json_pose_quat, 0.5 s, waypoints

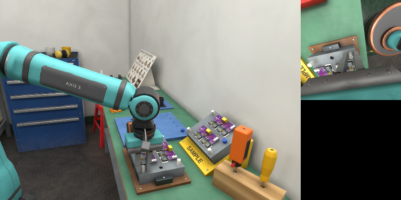R 288 -410 54, 0 0 -100, -73 68 0, 20. Base. Camera -185 -689 497, 82 45 -36, 49 -87 3
{"arm": {"position": [0.288, -0.410, 0.054], "rotation": [0.001, 0.401, -0.916, -0.002], "gripper": 0.020}, "base": [0.000, 0.000, 0.000]}

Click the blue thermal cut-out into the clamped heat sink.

{"arm": {"position": [0.356, -0.408, 0.089], "rotation": [0.000, 0.399, -0.917, 0.001], "gripper": 0.024}}
